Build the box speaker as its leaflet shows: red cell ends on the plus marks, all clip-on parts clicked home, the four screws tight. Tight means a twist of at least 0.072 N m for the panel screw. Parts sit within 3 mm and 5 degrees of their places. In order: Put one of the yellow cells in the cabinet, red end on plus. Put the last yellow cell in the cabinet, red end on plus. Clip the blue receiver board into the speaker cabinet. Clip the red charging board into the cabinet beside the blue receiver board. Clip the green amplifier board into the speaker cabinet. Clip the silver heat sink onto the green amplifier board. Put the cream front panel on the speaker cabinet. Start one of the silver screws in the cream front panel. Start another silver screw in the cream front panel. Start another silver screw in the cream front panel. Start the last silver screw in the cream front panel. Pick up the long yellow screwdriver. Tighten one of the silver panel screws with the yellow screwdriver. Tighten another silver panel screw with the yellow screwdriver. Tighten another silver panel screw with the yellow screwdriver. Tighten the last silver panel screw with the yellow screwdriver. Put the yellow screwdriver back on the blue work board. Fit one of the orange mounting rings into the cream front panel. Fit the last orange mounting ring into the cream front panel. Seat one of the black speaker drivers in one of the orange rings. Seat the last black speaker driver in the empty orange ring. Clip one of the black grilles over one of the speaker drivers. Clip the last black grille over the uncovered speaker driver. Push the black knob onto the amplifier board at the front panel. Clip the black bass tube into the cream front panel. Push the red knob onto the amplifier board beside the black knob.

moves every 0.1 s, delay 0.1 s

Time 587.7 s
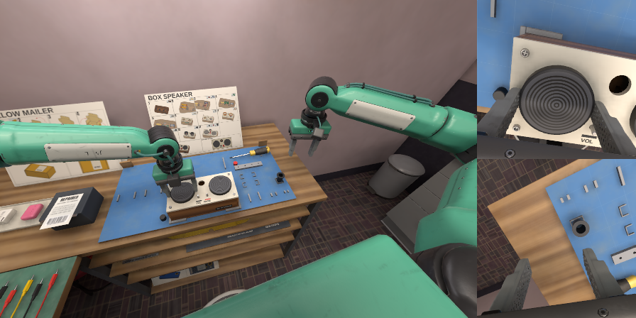C545 R556603356501600500400501501059e637557312 L452623330501600500597499525080e378537283

hold
hold
hold
L499505498
L499499498
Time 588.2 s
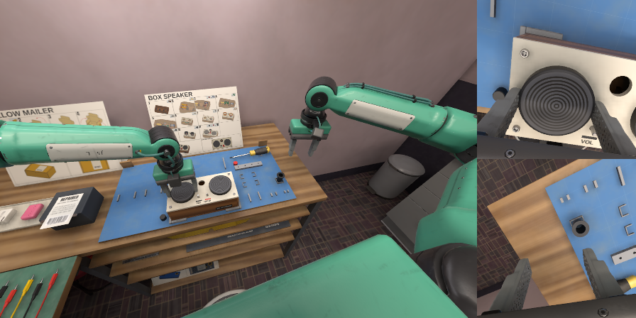C545 R556603356501600500400501501059e637557312 L452623330500600499597500525080e378537284

L500498498
hold
hold
hold
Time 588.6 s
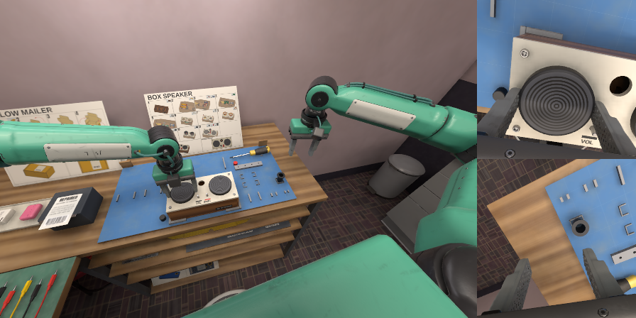C545 R556602355501600500400501501059e637557311 L453623329500600499597500525080e378537283

L500499499
L500500499500501500512
hold
hold
hold
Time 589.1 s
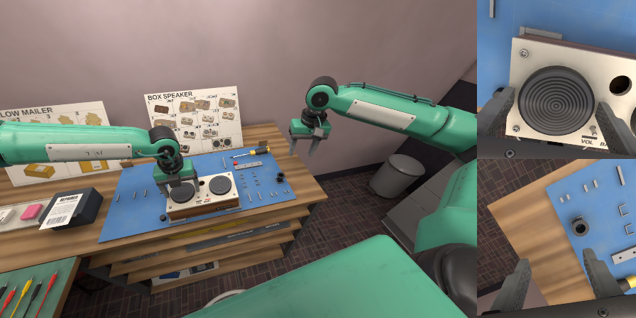C545 R556603355501600500400501501059e637557311 L453623329500600499597500525092e378537283

L499499498
L499495498
L498489498500498500500
L494483495500489500500
L489480491500479500460
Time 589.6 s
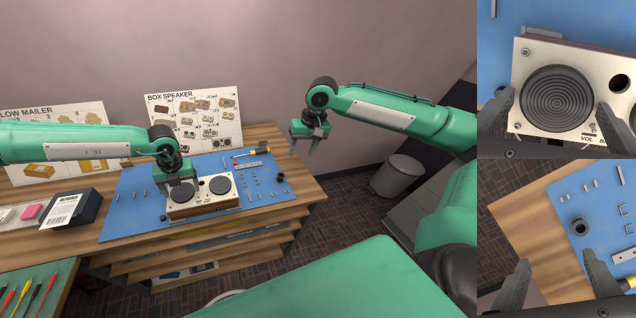C545 R556603355501600500400501501059e637557311 L452621329500600499596500528092e377535281

L483486486500467500460e487486483
L479494482500457500460e486487481
L477499480500452501466
L476500480500452501500
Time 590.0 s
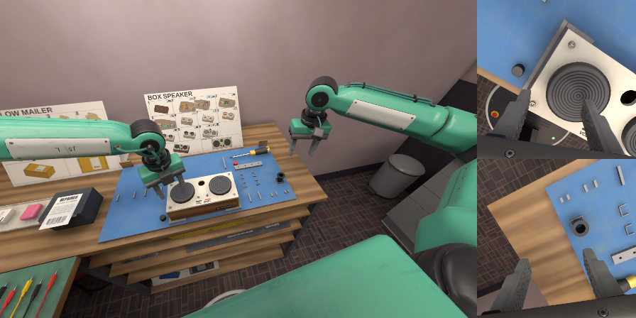C545 R556603355501600500400501501059e637557311 L446616324501600500575500566050e373530275

L476503480500452500500
L478508482500456500500
L485518487500470500500
L493527493500485500500e499508503
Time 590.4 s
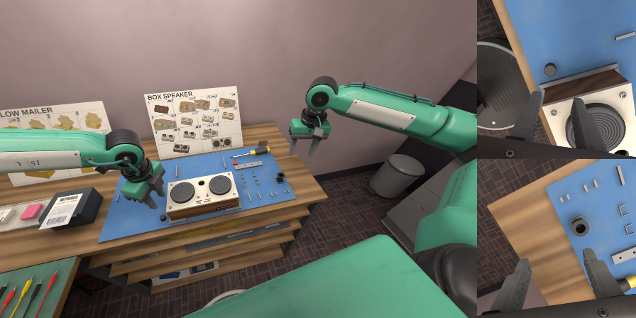C545 R556602355501600500400501501059e638557312 L436618316501600501510499600034e365530265

L498531497500494500500e504511510
L500529499e502515510
L500522499
L499514498
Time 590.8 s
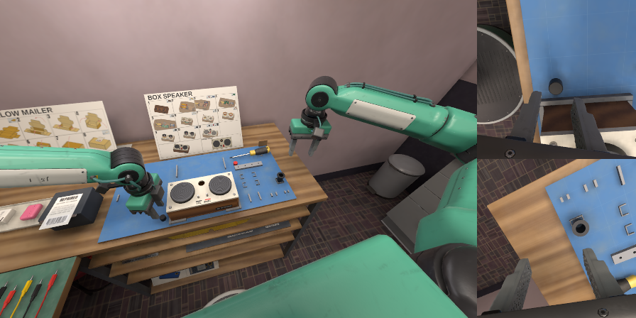C545 R556603355501600500400501501059e637557311 L435630315501600501501499600034e365533268

L500506498
L500501499
hold
hold
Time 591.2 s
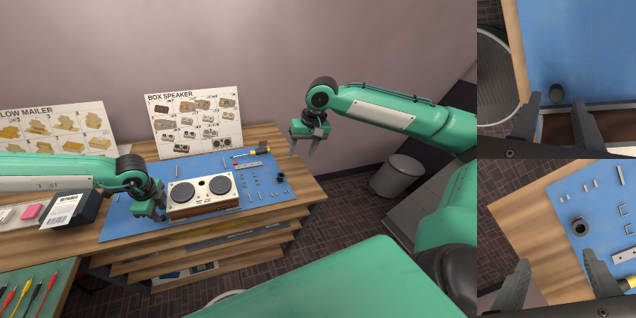C545 R556603355501600500400501501059e637557311 L435634315501600501501499600034e365536269

L499502499
L499506499499500501500
L500510499
L500513499
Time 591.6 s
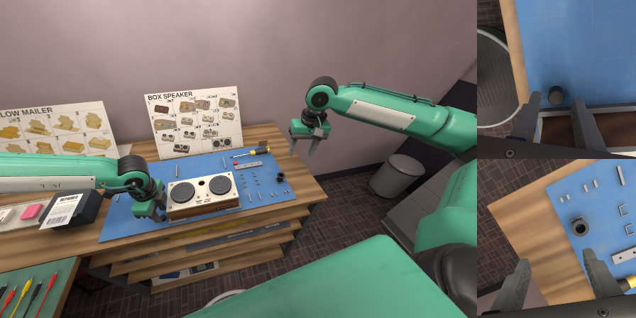C545 R556603355501600500400501501059e638557311 L435636315500600500501500600034e366536270

L499511498
L499508498
hold
hold
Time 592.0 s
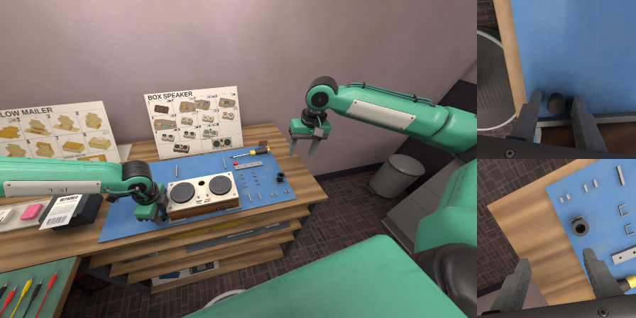C545 R556603355501600500400501501059e638557311 L435640314500600500501500600034e366539271

L500499499500500500466
hold
hold
hold
